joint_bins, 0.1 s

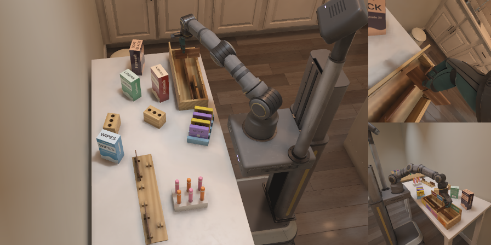R joints 49 59 -34 51 23 56 14, 311 -539 115, -3 26 -97, 6 -96 -26, 0, tips 14 34 104, 17 44 105, 6 44 105. Torso joints 575. Base. Camera 542 996 1373, -10 -64 -76, -99 15 1

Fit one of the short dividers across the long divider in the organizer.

128 128 128 128 128 128 128 0 128 128 128 128 128 128 128 128 128 128 128 128 128
